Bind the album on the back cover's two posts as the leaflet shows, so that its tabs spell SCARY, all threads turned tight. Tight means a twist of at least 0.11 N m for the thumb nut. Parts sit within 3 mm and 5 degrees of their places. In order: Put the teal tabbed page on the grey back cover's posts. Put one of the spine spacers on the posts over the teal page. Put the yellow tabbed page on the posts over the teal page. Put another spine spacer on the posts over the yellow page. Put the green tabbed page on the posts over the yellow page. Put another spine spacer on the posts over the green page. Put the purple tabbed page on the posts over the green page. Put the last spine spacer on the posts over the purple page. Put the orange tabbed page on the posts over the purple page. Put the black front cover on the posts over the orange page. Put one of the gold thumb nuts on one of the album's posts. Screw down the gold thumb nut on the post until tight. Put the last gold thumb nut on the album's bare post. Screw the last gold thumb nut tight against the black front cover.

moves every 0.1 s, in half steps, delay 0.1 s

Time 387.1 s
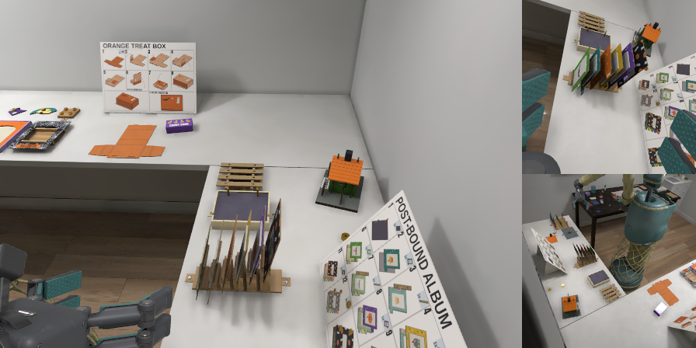C539 R461595304528561574596487474112e374494333

hold
R500496500
R500488500e500488500
R498476501e500474500
R498464501e500462500
R498454501e498458501
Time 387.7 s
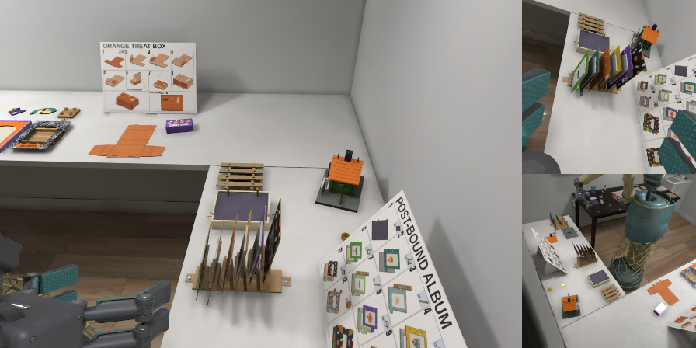C539 R461590304528561574596487474112e373489333

R500444500e493454501
R500450500e496456501
R498458501e500458500
R501460502e502458499
R501458502e502458499
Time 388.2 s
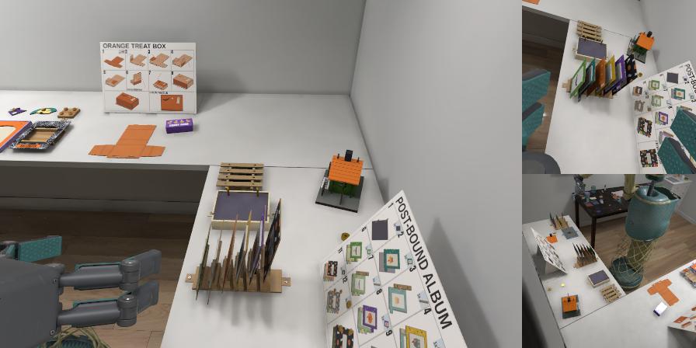C539 R461577304528561574596487474112e372478333

R500458500e500458500
R498456501e500458500
R498456501e500458500
R500458500e500458500
R500460500e502460499
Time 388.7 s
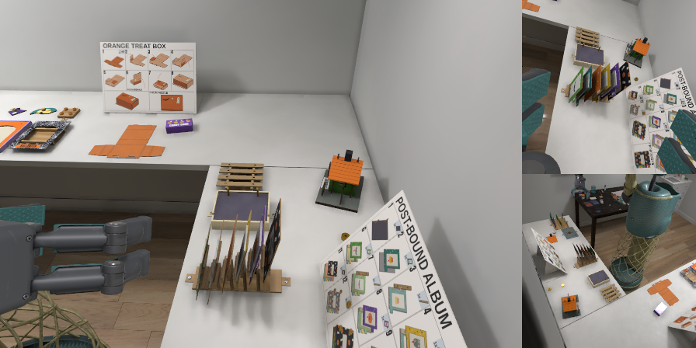C539 R461565304528561574596487474112e372466333

R500460500e502460499
R500460500e500458500
R498460501e500458500
R498460501e500458500
R500462500e503460500
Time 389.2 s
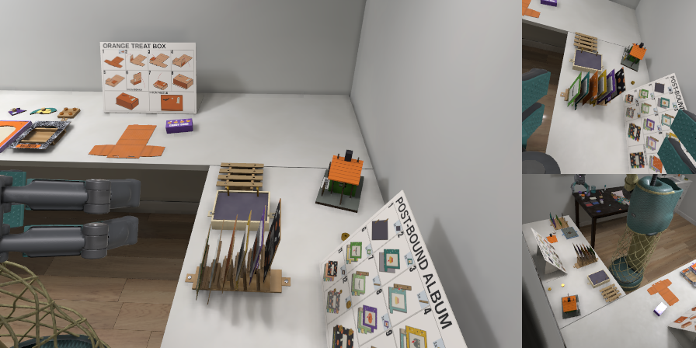C539 R461555304528561574596487474112e372455333

R500470500e507462499
R501480502e507472499
hold
R498498501
hold
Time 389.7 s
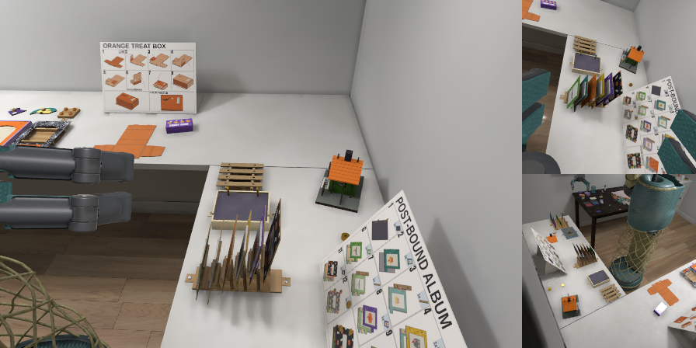C539 R461550304528561574596487474112e374450333

hold
hold
B499500502
B495500509
B489500521
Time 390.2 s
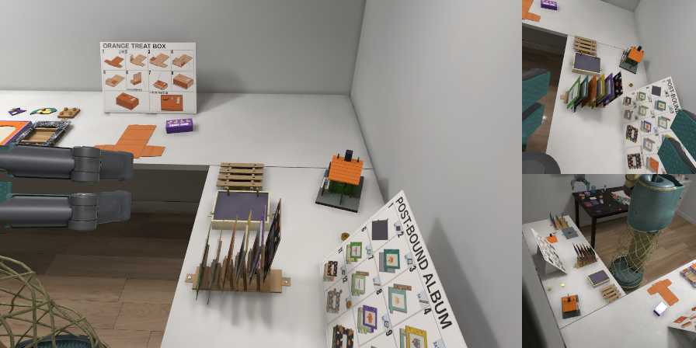C539 R461550305528561574596487475112e373450334

R497498503 B482499535
B475499548
R498498507 B470498558
B466498566
B462498571
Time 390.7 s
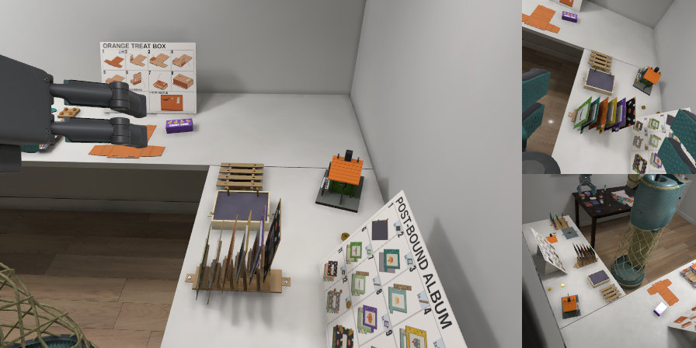C539 R454550335513561578599487493112e363450346

R497498500 B461497574
B461497576
B461497572
B464498566
B468498560
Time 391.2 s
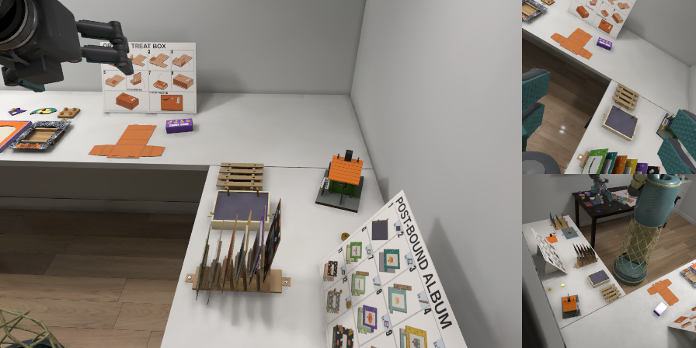C539 R435550373492561578597487520112e344450359

B473498551
B479499539
R503500500 B486499526
R503500497 B493499513
R505502496
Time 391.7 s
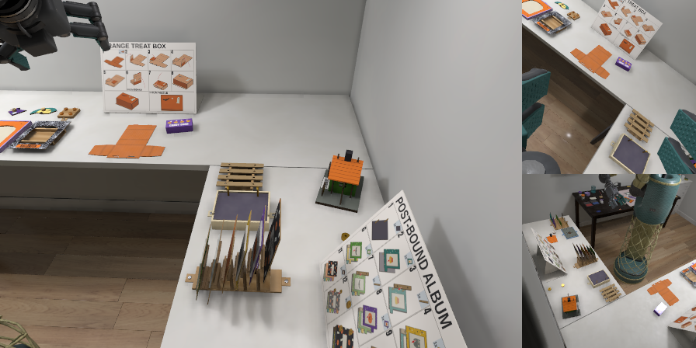C539 R422550389482561577594487532112e334450363

R503502497
hold
hold
hold
hold
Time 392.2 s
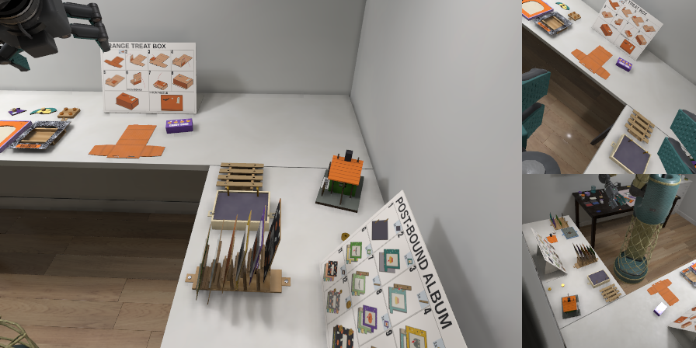C539 R422550388482561577594487532112e334450363

hold
B500500500
R500502500
R501508502498502501500
R506518500495504504500e512500495
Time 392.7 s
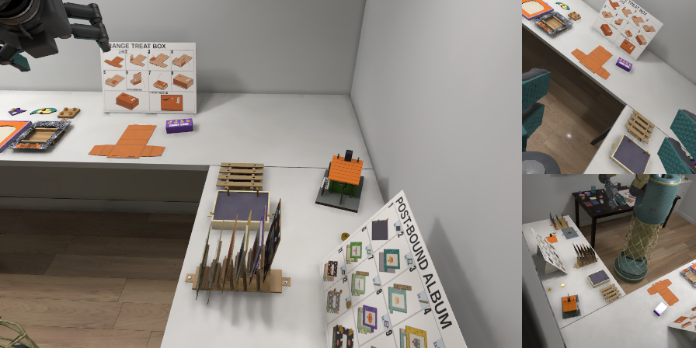C539 R423551388482561577594488532112e334450363

R508530501494506505500e518500490
R513538500491508505500e522500489
R514546501491510505500e526502491
R514552501490510506500e532504488
R516562500487512509500e537506484
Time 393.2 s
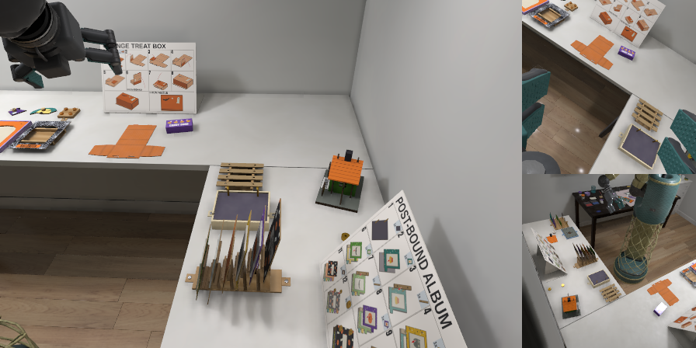C539 R426562388484566573597495526112e341450360

R517568498485514510500e542506482
R517574498484516509500e544508481
R516580500484518509500e548508479
R514586498481518509500e553512478
R514588498481520509500e556514476
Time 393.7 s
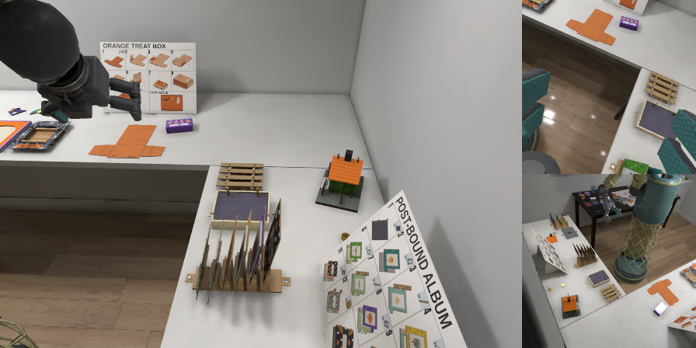C539 R430583388487575565599507511112e355453354

R514590498480522507500e557516472
R513592497481522506500e560518469
R511590498481522506500e562522468
R510590496481524506500e563526466
R511586498481526503500e564528464
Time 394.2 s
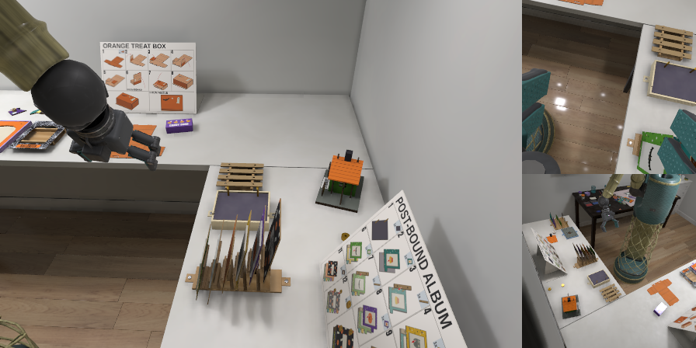C539 R434608388494584553598514489112e372459345

R510584499482526500500e567530461
R508580501483526499500e567534458
R508576501486528499500e566538457
R511568501489530496500e563540454
R511562501489530494500e563542451
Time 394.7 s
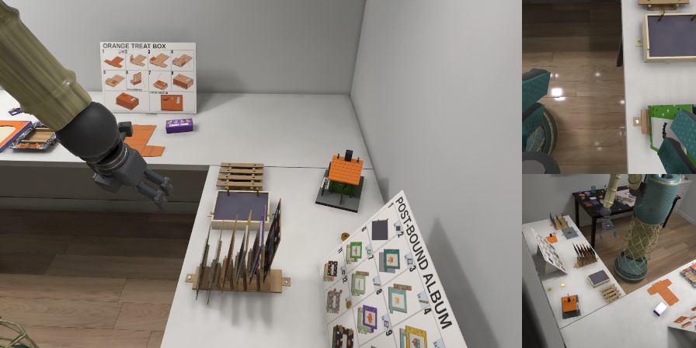C539 R437629388507591541592511462112e390469334

R513554502491530492500e561544448
R515548503492530491500
R517540501494532490500e555550445
R520532501496534490500
R523526502500534487500
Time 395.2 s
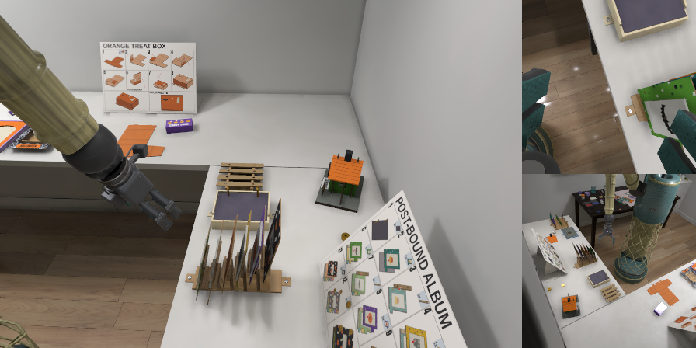C539 R442641388524592530577501436112e405481321

R524518498500534487500e548554443
R524512495501534486500e541550449
R526504496503534485500e538552446
R526500493505534485500e537554445
R528494489505532485500e531550447
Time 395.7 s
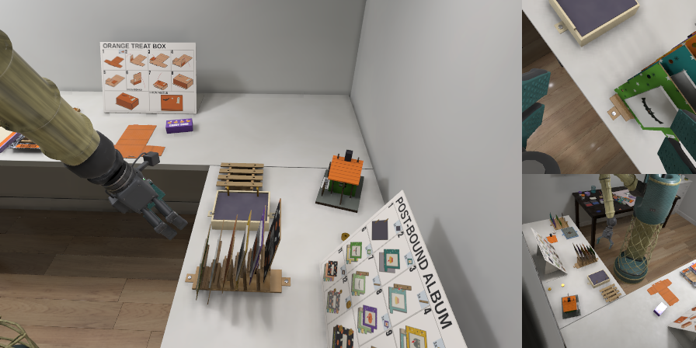C539 R449644387544587521552494415112e416495307

R528492486505532485500e528550450
R527488485507532483500e523548451
R525486483507530483500e520544456
R524484482508528485500e516538457
R523482480507526486500e514538461
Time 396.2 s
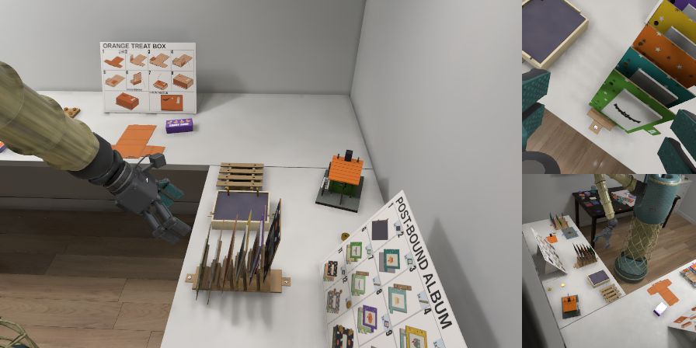C539 R457640382560579511525495403112e422507294

R520482480505526488500e512536465
R517484480505524488500e511534472
R516484481505520488500e508526475
R513484484505516490500e504522478
R511486485503514492500e504518480
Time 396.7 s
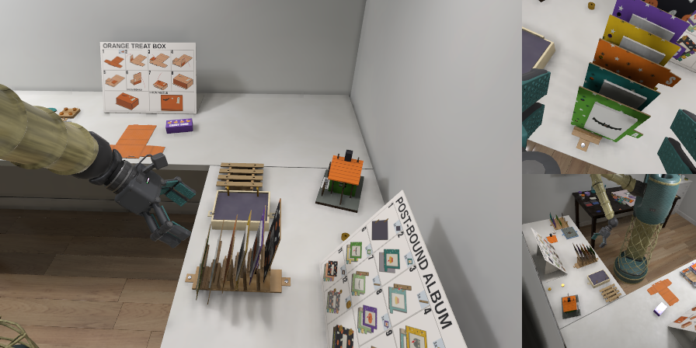C539 R462636377569573501504498400112e424515286

R508490488503512492500e504516486
R505492490503510495500e502510487
R503496492502506496500e502508493
R502496496e502504499
R500498500e500502500
